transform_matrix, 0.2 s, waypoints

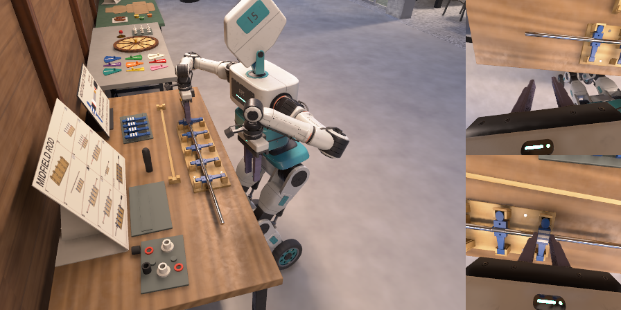R 315 -274 69, 0 0 -100, -24 -97 0, 31. L 341 410 187, 0 0 -100, 0 -100 0, 44. Base. Camera 870 1260 994, -38 -72 -59, -88 48 -2
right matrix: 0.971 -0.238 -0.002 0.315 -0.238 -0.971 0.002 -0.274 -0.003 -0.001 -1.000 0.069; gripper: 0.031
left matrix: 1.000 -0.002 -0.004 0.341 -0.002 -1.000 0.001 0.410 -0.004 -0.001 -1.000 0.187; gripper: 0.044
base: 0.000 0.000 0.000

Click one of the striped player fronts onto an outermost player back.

right matrix: 0.971 -0.238 -0.004 0.315 -0.238 -0.971 0.002 -0.274 -0.004 -0.001 -1.000 0.073; gripper: 0.021
